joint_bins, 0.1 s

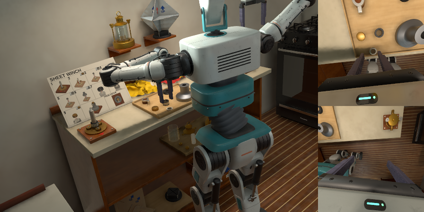R joints 7 120 23 104 -52 108 -155, 311 -402 1218, 0 0 -100, 0 -100 0, 128. L joints 78 49 -80 131 84 -96 95, 327 170 933, 0 1 -100, 23 -97 -1, 53. Torso joints 383. Base. Camera -1112 752 1648, 84 -31 -44, -40 -90 -13

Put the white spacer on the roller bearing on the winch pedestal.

128 128 128 128 128 128 128 255 124 126 125 127 122 130 129 105 129 128 128 128
